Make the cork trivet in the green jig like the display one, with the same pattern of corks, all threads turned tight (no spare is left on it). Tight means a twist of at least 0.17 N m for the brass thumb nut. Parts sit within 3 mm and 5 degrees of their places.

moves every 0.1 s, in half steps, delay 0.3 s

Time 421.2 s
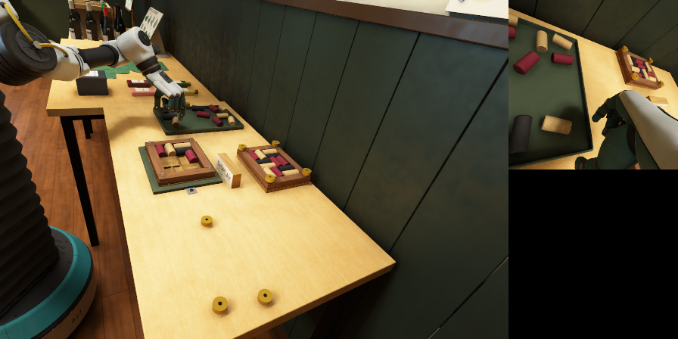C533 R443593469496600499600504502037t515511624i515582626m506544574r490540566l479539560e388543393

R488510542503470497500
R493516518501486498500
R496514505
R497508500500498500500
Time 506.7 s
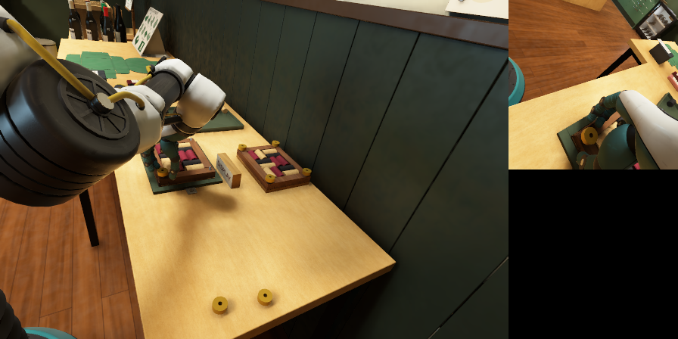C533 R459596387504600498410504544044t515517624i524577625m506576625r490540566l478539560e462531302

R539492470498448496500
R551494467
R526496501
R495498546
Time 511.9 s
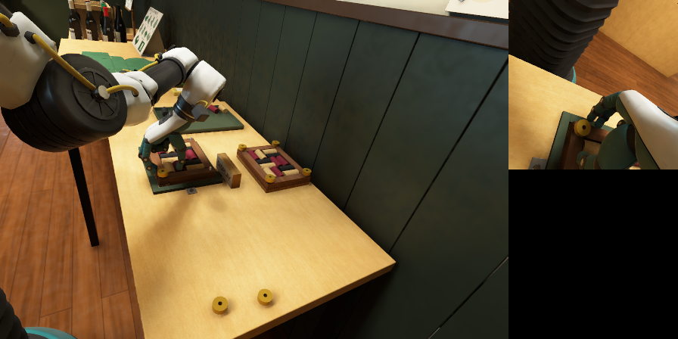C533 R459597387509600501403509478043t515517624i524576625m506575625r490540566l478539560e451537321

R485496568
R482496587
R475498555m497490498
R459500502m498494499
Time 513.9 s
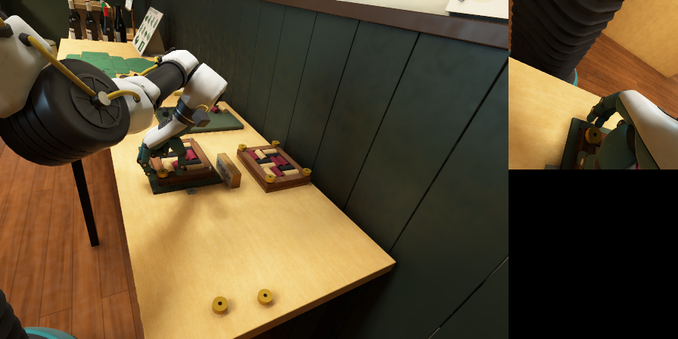C533 R464596384509600502403509478046t515517624i524576625m506579626r490540566l478539560e455535319

R483494580m498492499
R471498531m498488498
R456502468i497489499m500496499
R491500430m500501500
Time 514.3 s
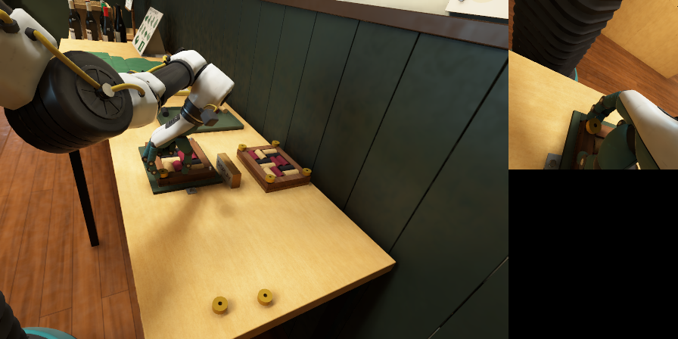C533 R464596392508600502403508478049t515517624i526585626m507578625r490540566l478539560e450534330

R544492432i500499500
R547490487
R506496549
R464498564i500501500
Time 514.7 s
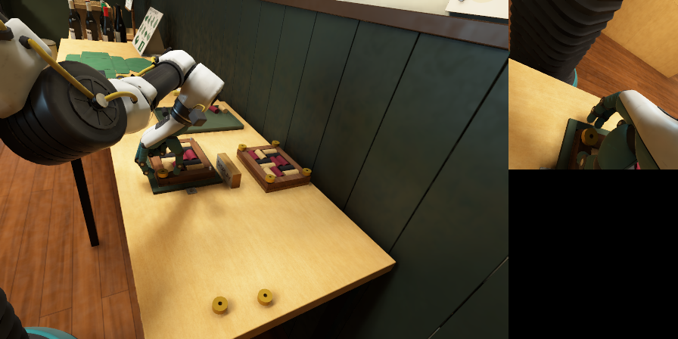C533 R463596384509600502403509478043t515517624i523575625m506576625r490540566l478539560e455535319

R453498544m497492499
R468500504m499493499
R484500479i499498500m500499500
R497498476i500499500
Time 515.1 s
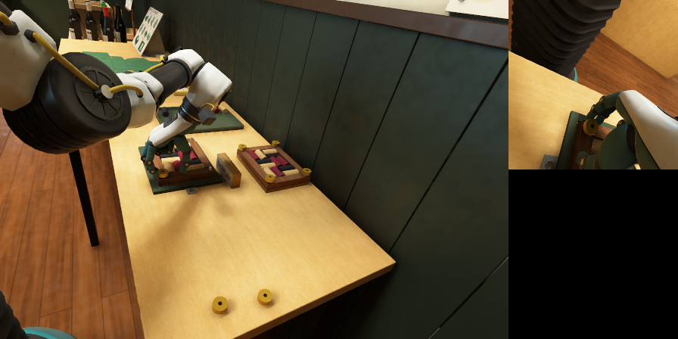C533 R461596390509600502403509478045t515517624i524578625m506577625r490540566l478539560e450536326

R499496486
hold
hold
hold
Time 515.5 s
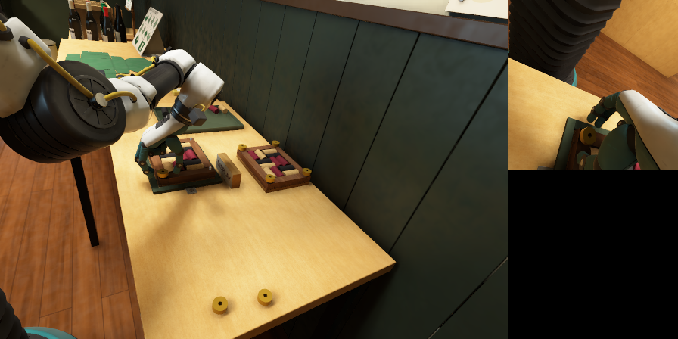C533 R459597387509600502403509478044t515517624i524576625m506576625r490540566l478539560e451537322

hold
R498484499t500497500i500503500m500503500
R500472497
R506464492500502503500m500503500
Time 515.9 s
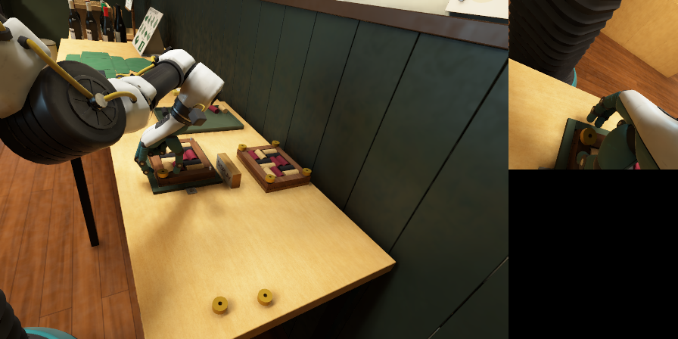C533 R459597387509600502403509478044t515517624i524576625m506576625r490540566l478539560e451537322

R516468484498504506500
R535476467497510510500
R548486459498512514500
R538492467498510512500
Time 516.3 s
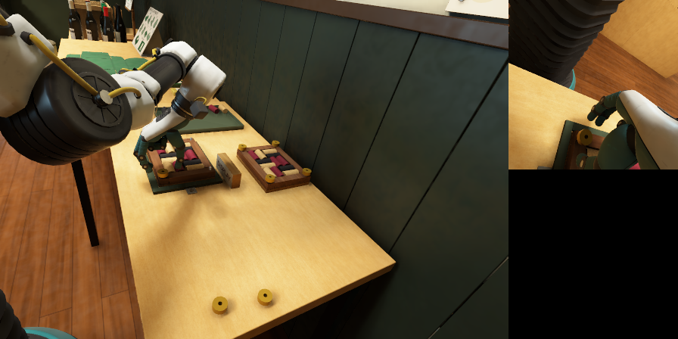C533 R460592386508600502402508479049t515515624i524579625m506579625r490540566l478539560e453536321

R514496486
hold
hold
hold
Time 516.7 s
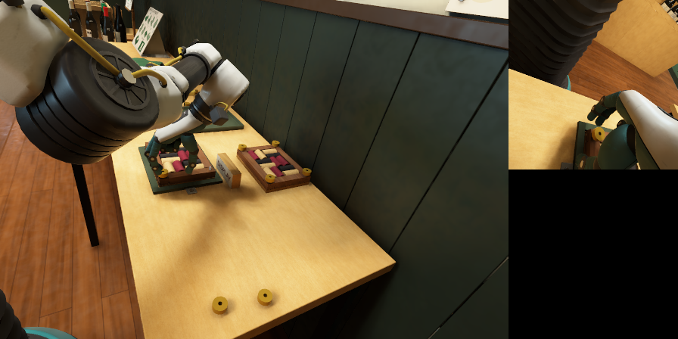C533 R468590380500600500401500486050t515515624i524579625m506580625r490540566l478539560e463529315

hold
R498498499
hold
hold
R498498499
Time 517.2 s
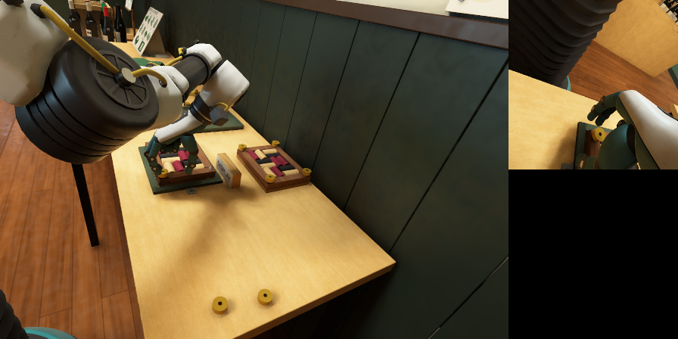C533 R467590380500600500401500486050t515515624i524579625m506580625r490540566l478539560e463529315

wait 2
B500500499
B496497492
B490491480
B483485466
B477481454
B473478446
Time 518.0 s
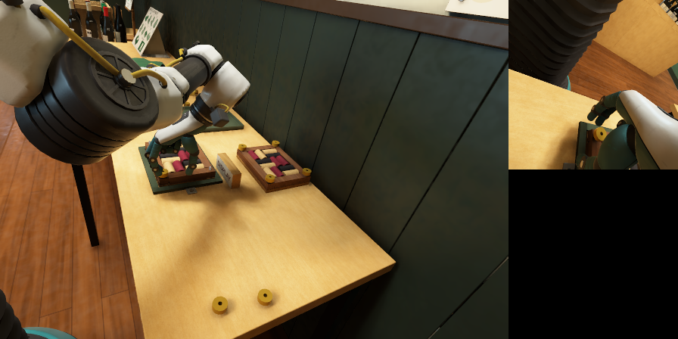C533 R469590378500600499401500487050t515515624i524579625m506580625r490540566l478539560e465529310

B470476440
B470477441
B472478445
B476481452
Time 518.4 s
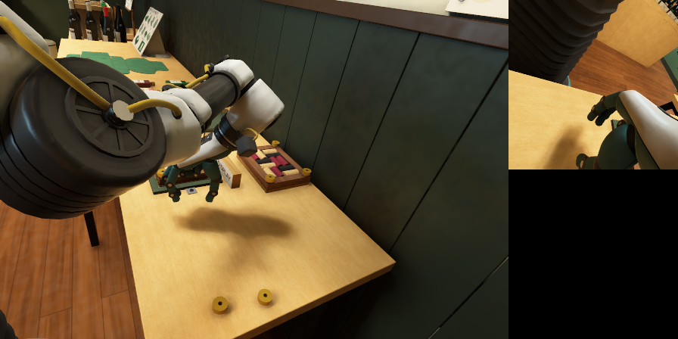C533 R487590350500600500400500501050t515515624i524579625m506580625r490540566l478539560e473529282

B483486464
B489491476
hold
hold
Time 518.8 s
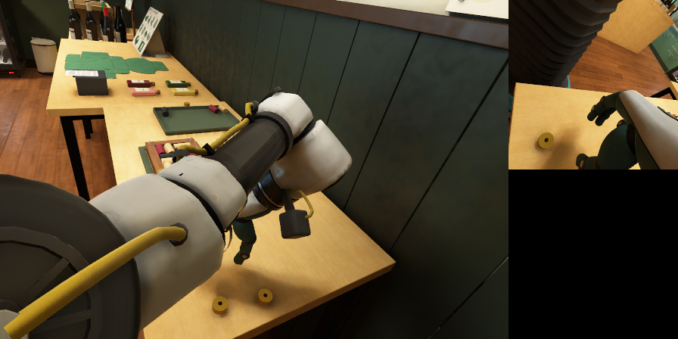C533 R501590318500600500401500517050t515515624i524579625m506580625r490540566l478539560e476529256

R498504506t500502500i500499500m500499500 B500500500
R495536503t500506500i500495500m500495500
R493570499
R493570499i500495500m500495500
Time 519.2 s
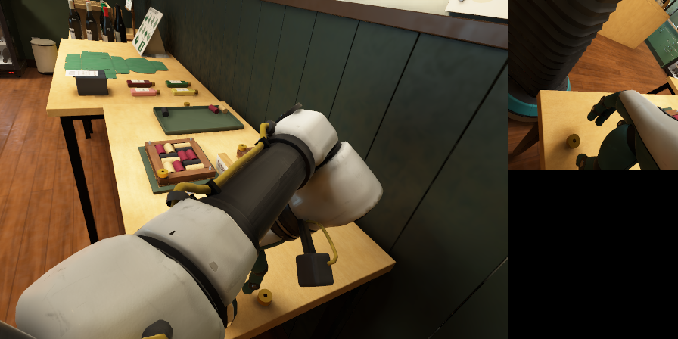C533 R503590312500600500402500520050t515515624i524579625m506580625r490540566l478539560e476529253

R496546502t500503500i500495500m500495500
R497524503t500503500i500495500m500495500
R496512502i500495500m500495500
R497504500t500503500i500495500m500495500
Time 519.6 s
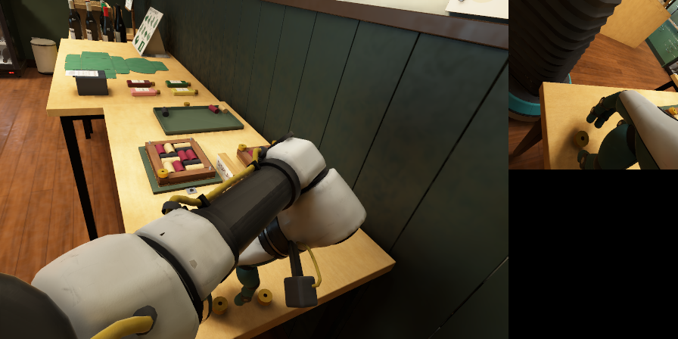C533 R502601313499600500402499520040t515520624i524574625m506575625r490540566l478539560e473533258

Rt500503500i500495500m500495500
Rt500503500i500495500m500495500
Rt500503500i500495500m500495500
Rt500504500i500495500m500495500
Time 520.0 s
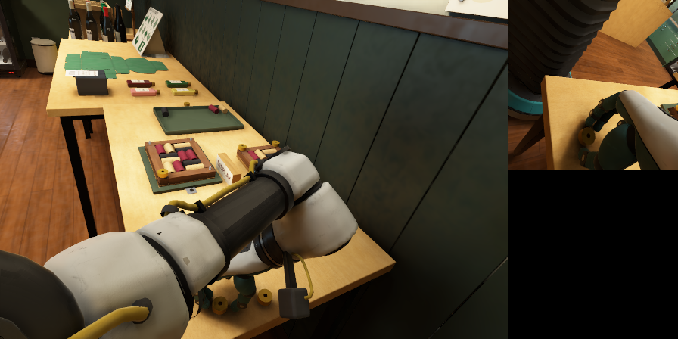C533 R502605313500600500402500520031t515523624i524568625m506568625r490540566l478539560e471534260

Ri500495500m500495500
Rt500499500i500499500m500495500
R498494499m500495500
R498476499m500495500
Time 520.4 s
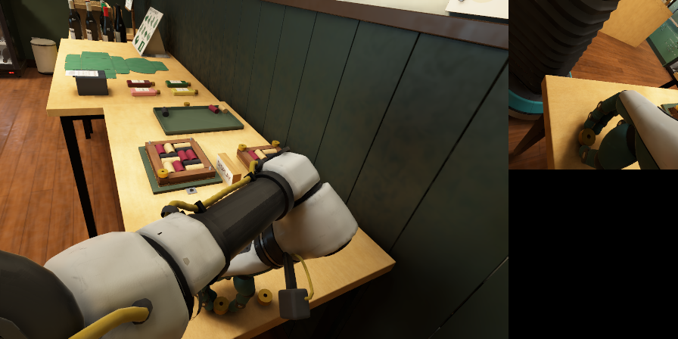C533 R502605313500600500402500520021t515526624i524562626m506561625r490540566l478539560e471534260

R497454500t500506499i499496499m500500499
R500430500500506500500t501511498i499494498m500499498r500500497l501500498
R500420500500512500500t500508499i499495499m500499499
R500440500500512500500t500502501i500497501m500496501r500500501l501500500
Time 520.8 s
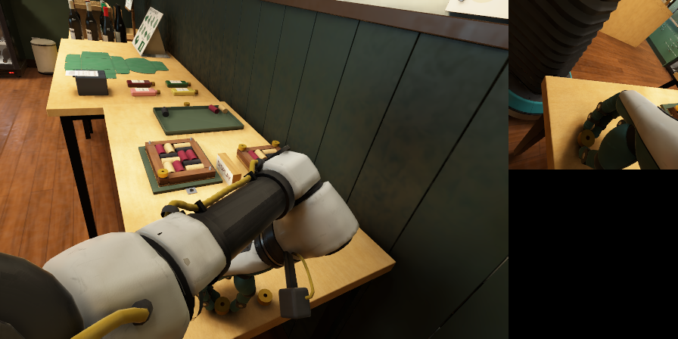C533 R502602313500600500402500520020t515524624i524562626m506556626r490540566l478539560e472533258

R497472500t499501501m500497501r500500502
Rt500502501i501496500m500496500l500500502
Rt500504500i500494499m500497500
Rt500505500
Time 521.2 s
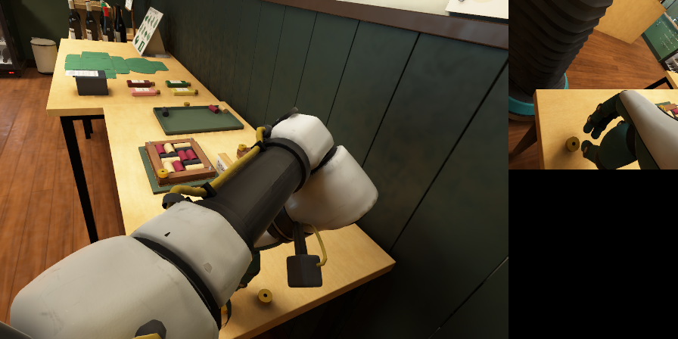C533 R502590313500600500403500526008t515532624i523556626m506554625r490540565l479539558e477529251

Rt500490500i500516500m500517500
Rt500482500i501525500m500521499
Rm500522500
Rt500490500i500512500
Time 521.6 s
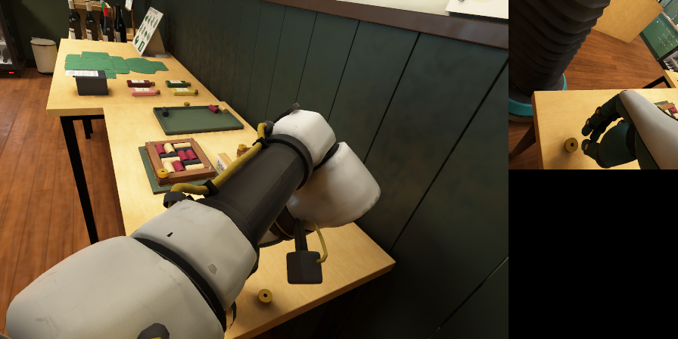C533 R502590313500600500403500526000t515536624i523551625m506551625r490540566l479539560e477529251

hold
hold
hold
hold
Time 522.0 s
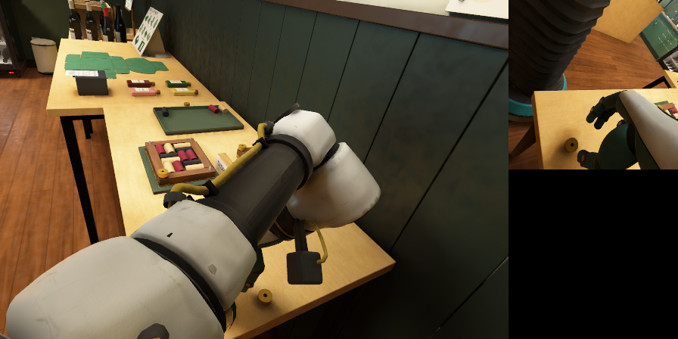C533 R502590313500600500403500526042t515518624i524576625m506575625r490540566l479539560e477529251

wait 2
R503534497500492500500t500506500i500495500m500495500
R507568495500486500500
R501570498500488500500t500506500i500495500m500495500
R499546502t500505500i500495500m500495500
